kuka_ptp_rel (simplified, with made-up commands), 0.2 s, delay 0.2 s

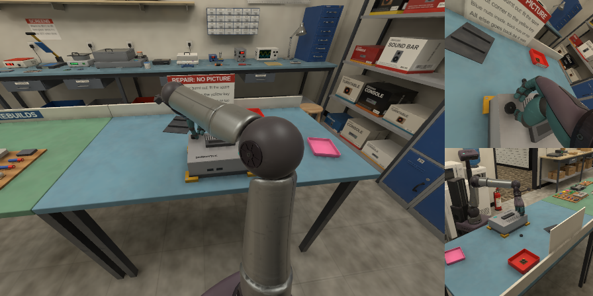R joints 17 21 33 74 -46 73 70, 605 -28 965, 0 0 -100, 65 -76 0, 21, tips 8 31 122, 23 67 125, 6 67 125, -10 40 66, -22 39 60. Torso joints 442. Base. Head -24 37. Camera 21 117 1342, 73 -32 -61, -41 -91 0

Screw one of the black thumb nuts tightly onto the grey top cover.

PTP_REL {A1 12.16, A2 -0.23, A3 8.50, A4 1.84, A5 12.32, A6 -8.82, A7 -28.04}
GRIP(29.3)
SET_thumb({thumb_x 0.7, thumb_y 2.7, thumb_z 0.1})
